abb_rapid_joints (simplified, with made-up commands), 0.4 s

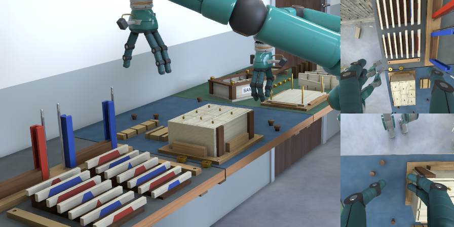R joints 112 64 -69 123 100 -91 8, 410 -118 141, 1 0 -100, 23 97 0, 45, tips 0 -33 145, 12 29 147, -12 29 147. L joints 136 62 -91 40 -75 110 -16, 621 364 328, 0 0 -100, 91 -41 0, 126, tips 0 75 145, 12 -74 147, -12 -74 147. Torso joints 390. Base. Camera 24 1688 598, 36 -89 -27, -93 -36 -5
T_ROB_R: MoveAbsJ [112.1,64.1,-69.0,122.9,100.3,-91.3,7.7], v10, fine, tool0;
T_ROB_R: g_MoveTo 45.0;
T_ROB_R: Set_thumb [0.0,-33.0,145.5];
T_ROB_R: Set_index [11.5,29.3,147.0];
T_ROB_R: Set_middle [-11.5,29.0,146.8];
T_ROB_L: MoveAbsJ [136.2,61.5,-90.7,39.7,-74.9,109.6,-16.0], v10, fine, tool0;
T_ROB_L: g_MoveTo 126.1;
T_ROB_L: Set_thumb [0.0,75.1,145.4];
T_ROB_L: Set_index [11.5,-74.0,146.6];
T_ROB_L: Set_middle [-11.5,-74.0,146.6];
Set_torso [390.2];
Set_base [0.0,0.0,0.0];

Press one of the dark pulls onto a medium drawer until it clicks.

T_ROB_R: MoveAbsJ [104.9,72.1,-70.1,132.8,95.0,-87.3,7.5], v200, fine, tool0;
T_ROB_R: g_MoveTo 44.1;
T_ROB_R: Set_thumb [0.0,-30.9,145.3];
T_ROB_R: Set_index [11.5,29.5,147.2];
T_ROB_R: Set_middle [-11.5,29.5,146.9];
T_ROB_L: MoveAbsJ [136.1,61.5,-90.7,39.7,-74.9,109.6,-16.0], v10, fine, tool0;
Set_base [0.0,-0.1,0.0];
